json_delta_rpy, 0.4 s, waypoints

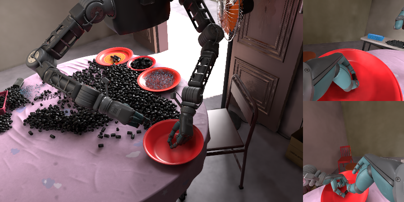R 514 -292 175, 11 71 -70, 98 5 21, 21, tips 15 21 125, 15 72 125, 6 43 74, -10 40 66. L 562 -206 19, -17 -62 -77, -96 27 -1, 10, tips 16 -29 124, 16 -63 125, 7 -45 63, -10 -43 56. Base. Camera 1154 -585 807, -70 36 -62, 52 85 -9

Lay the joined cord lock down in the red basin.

{"right": {"position": {"x": 0.1, "y": 0.0, "z": 0.0}, "thumb": {"thumb_x": 0.0, "thumb_y": -0.7, "thumb_z": -0.2}, "index": {"index_x": -0.1, "index_y": -0.3, "index_z": -0.1}, "middle": {"middle_x": -0.1, "middle_y": 0.1, "middle_z": 0.3}, "ring": {"ring_x": 0.0, "ring_y": -0.3, "ring_z": -0.8}}, "left": {"position": {"x": 0.3, "y": 0.3, "z": -3.3}, "grip": 0.00, "thumb": {"thumb_x": 1.7, "thumb_y": -15.4, "thumb_z": -4.3}, "index": {"index_x": 2.0, "index_y": 15.0, "index_z": -5.0}, "middle": {"middle_x": -0.1, "middle_y": 0.7, "middle_z": 0.7}, "ring": {"ring_x": 0.0, "ring_y": 0.2, "ring_z": 0.3}}}
